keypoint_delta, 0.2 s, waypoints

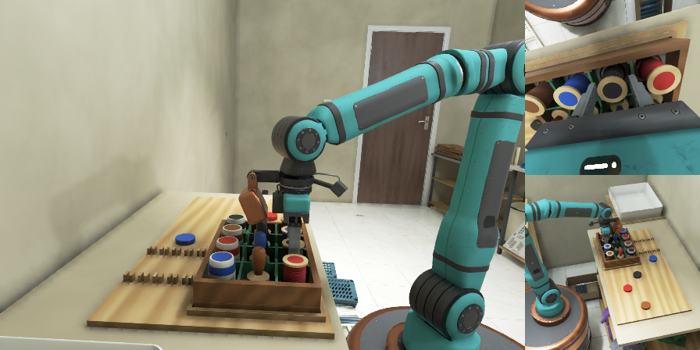R 70 279 610, 1 100 0, -3 0 -100, 56. Camera 366, 1 21 98, 100 -3 0

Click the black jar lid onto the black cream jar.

R499480501
